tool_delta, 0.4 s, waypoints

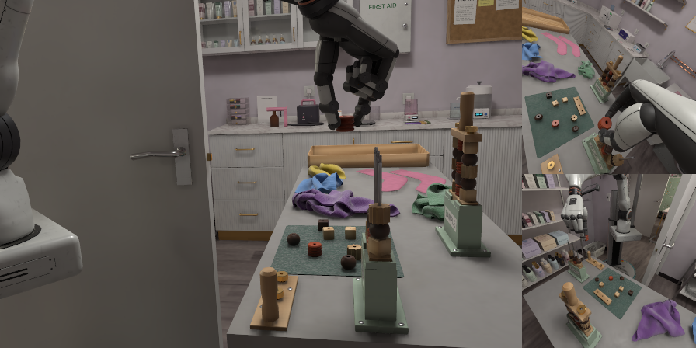R 146 66 776, -6 99 12, 90 0 43, 13, tips 21 43 176, 22 90 177, 9 64 90, -14 60 80, -31 59 72. Base. Camera 1187, -1 20 98, 100 5 0

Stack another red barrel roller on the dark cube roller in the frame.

R422499489500500500487t501512496i502487497m500500500r500500500l501500500 B500500500
